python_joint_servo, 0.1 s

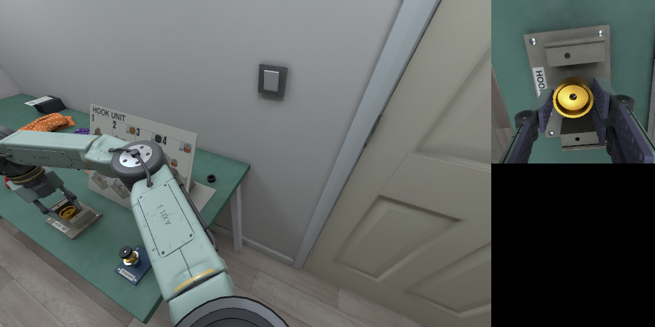R joints -18 98 -93 58 -82 92 27, 678 481 833, 0 0 -100, 75 -66 0, 40. Torso joints 598. Base. Head -10 42. Camera 239 -14 1335, 74 -13 -67, -17 -99 0
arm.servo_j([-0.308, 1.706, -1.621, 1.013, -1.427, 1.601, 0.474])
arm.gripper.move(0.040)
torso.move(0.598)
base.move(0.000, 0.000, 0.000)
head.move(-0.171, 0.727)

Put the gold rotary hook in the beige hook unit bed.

arm.servo_j([-0.307, 1.697, -1.627, 1.017, -1.433, 1.591, 0.475])
arm.gripper.move(0.036)
